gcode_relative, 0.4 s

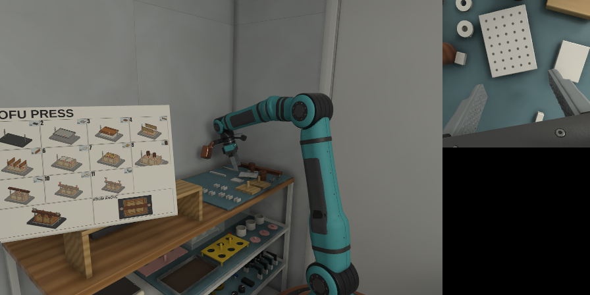R 681 -135 67, -27 -19 -94, -60 80 0, 78. Base. Camera -340 890 489, 73 -65 -22, -66 -75 1

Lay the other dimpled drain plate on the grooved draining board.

G91 G1 X-0.9 Y-0.3 Z0.8 A-0.3 B0.0 C0.1 S77.8
